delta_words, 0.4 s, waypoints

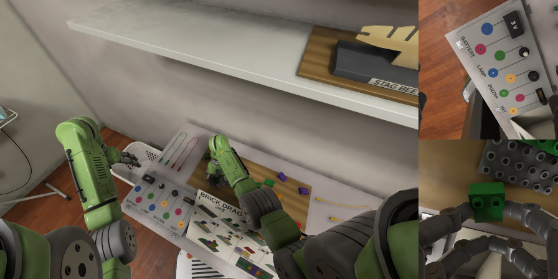R 36 832 326, -3 96 -30, 100 0 -9, 24, tips 18 -20 146, 18 20 146, -18 5 141, -18 -5 141. L -356 618 286, 0 100 0, 81 0 58, 126, tips 18 74 147, 18 -74 147, -18 -74 147, -18 74 147. Base. Camera 901, 0 81 58, 100 0 0

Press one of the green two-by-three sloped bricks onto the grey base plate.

R right 39 up 2 away 24 cw 20 close 15t500533482i500455472m500474483r500526483 L right 1 tipaway 0 B500500500
